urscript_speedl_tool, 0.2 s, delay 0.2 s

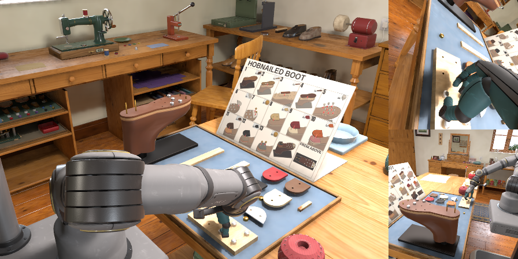R 61 576 665, 1 100 0, -9 0 100, 13, tips 14 21 90, 14 58 91, 5 36 62. Base. Camera 609, 0 43 90, 100 1 0

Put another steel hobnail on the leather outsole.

speedl(in_tool([0.000, 0.000, 0.000, 0.00, 0.00, 0.00]), a=5)
rq_move(213)
set_thumb([0.000, 0.000, 0.000])
set_index([0.000, 0.000, 0.000])
set_middle([0.000, 0.000, 0.000])
set_base([0.000, 0.000, 0.00])
